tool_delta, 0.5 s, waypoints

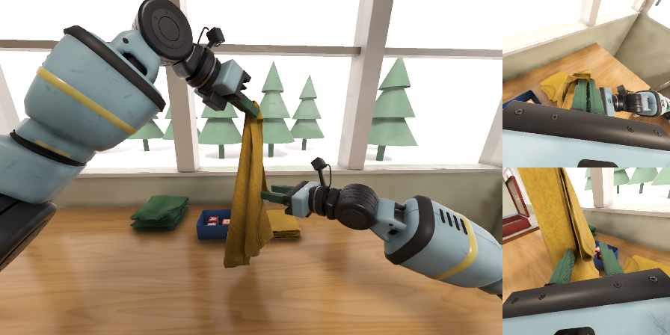R 55 190 442, -76 13 64, 63 -6 77, 43. L 2 -25 415, 65 47 60, 68 0 -73, 3. Base. Head -3 15. Camera 472, 0 26 97, 100 0 0

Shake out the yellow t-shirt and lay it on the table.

R500500499500500500483 L500500500500500500497 B500500500
